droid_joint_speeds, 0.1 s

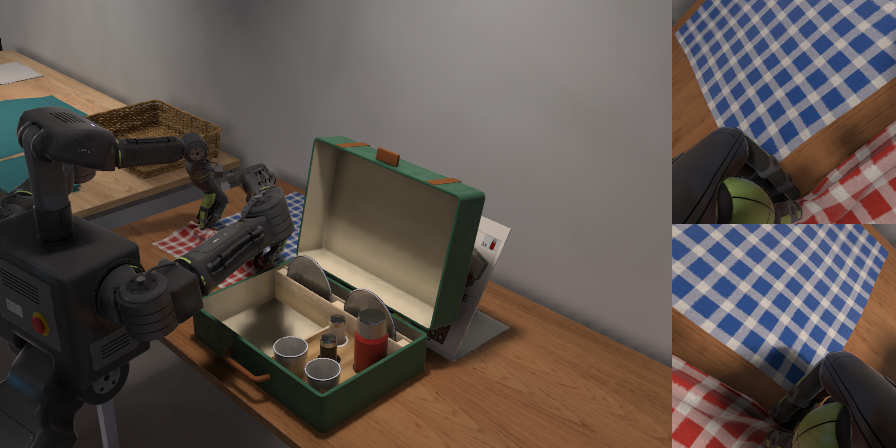R joints 99 3 -107 58 96 -76 64, 567 13 28, -42 8 -90, 89 -16 -43, 0, tips 15 35 125, 23 48 125, 4 52 126, -12 48 122, -28 49 109. L joints 97 31 -103 59 96 -74 18, 601 234 30, -42 8 -90, -89 16 43, 0, tips 15 -39 125, 21 -53 126, 4 -49 127, -13 -47 122, -27 -49 110. Torso joints 286. Base. Camera -696 -1196 1021, 71 54 -46, 61 -79 1

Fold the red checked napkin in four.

[0.00, 0.00, 0.00, 0.00, 0.00, 0.00, 0.00, 1.00, -0.011, -0.044, 0.008, 0.005, 0.045, 0.015, 0.004, 0.033, 0.004, -0.005, 0.031, 0.006, -0.011, 0.029, 0.005, -0.01, -0.01, 0.01, -0.04, 0.01, -0.01, -0.03, 1.00, -0.003, 0.048, 0.011, 0.004, -0.038, 0.008, -0.007, -0.047, 0.005, -0.005, -0.038, 0.005, -0.021, -0.045, 0.005, 0.000, 0.000, 0.000, 0.00]
